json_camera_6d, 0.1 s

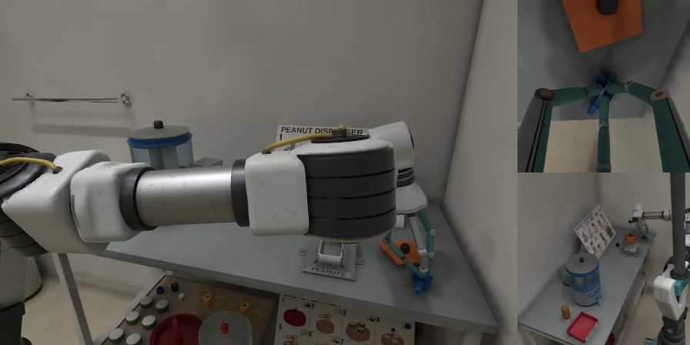R 354 215 668, 28 95 15, 75 -12 -65, 7, tips 0 -8 200, 9 6 201, -9 6 201. Base. Camera 480, -3 -94 -35
{"arm": {"position": [0.354, 0.215, 0.668], "rotation": [0.597, -0.296, 0.746, 0.752, -0.118, -0.649], "gripper": 0.007, "thumb": [0.000, -0.008, 0.200], "index": [0.009, 0.006, 0.201], "middle": [-0.009, 0.006, 0.201]}, "base": [0.000, 0.000, 0.000]}

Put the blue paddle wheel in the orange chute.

{"arm": {"position": [0.354, 0.216, 0.668], "rotation": [0.597, -0.295, 0.746, 0.752, -0.118, -0.648], "gripper": 0.000, "thumb": [0.000, -0.005, 0.199], "index": [0.005, 0.003, 0.199], "middle": [-0.005, 0.003, 0.199]}, "base": [0.000, 0.000, 0.000]}
